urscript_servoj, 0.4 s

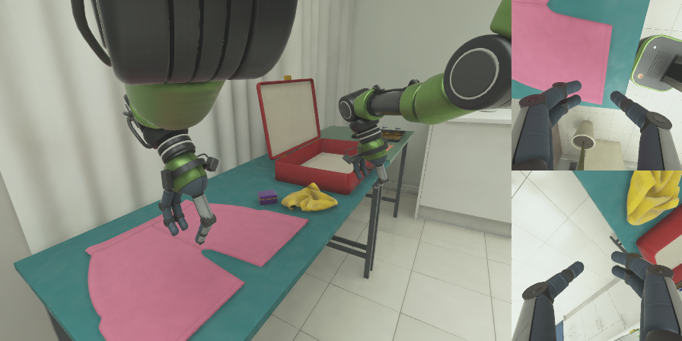R joints 30 18 66 -16 -105 0, 483 -523 164, 16 -38 -91, 88 -37 30, 39, tips 0 -27 144, 12 29 146, -12 29 146. L joints -18 35 46 17 -114 30, 577 36 203, 5 2 -100, -98 -16 -6, 42, tips 0 29 144, 12 -30 146, -12 -30 146. Torso joints 845. Base. Camera 161 242 473, 69 -64 -33, -69 -72 -4
servoj([0.5152, 0.3219, 1.1477, -0.2813, -1.8411, -0.0005]) # right
rq_move(176) # right
set_thumb([0.000, -0.027, 0.144]) # right
set_index([0.012, 0.029, 0.146]) # right
set_middle([-0.012, 0.029, 0.146]) # right
servoj([-0.3123, 0.6147, 0.7989, 0.2925, -1.9840, 0.5224]) # left
rq_move(171) # left
set_thumb([0.000, 0.029, 0.144]) # left
set_index([0.012, -0.030, 0.146]) # left
set_middle([-0.012, -0.030, 0.146]) # left
set_torso([0.845])
set_base([0.000, 0.000, 0.0000])

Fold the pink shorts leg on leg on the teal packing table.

servoj([0.5013, 0.3210, 1.1738, -0.2280, -1.7506, 0.2963]) # right
rq_move(167) # right
set_thumb([0.000, -0.031, 0.145]) # right
set_index([0.012, 0.030, 0.147]) # right
set_middle([-0.012, 0.030, 0.147]) # right
servoj([-0.3197, 0.5591, 0.8982, 0.3419, -1.9763, 0.6287]) # left
rq_move(164) # left
set_thumb([0.000, 0.032, 0.145]) # left
set_index([0.012, -0.030, 0.147]) # left
set_middle([-0.012, -0.030, 0.147]) # left
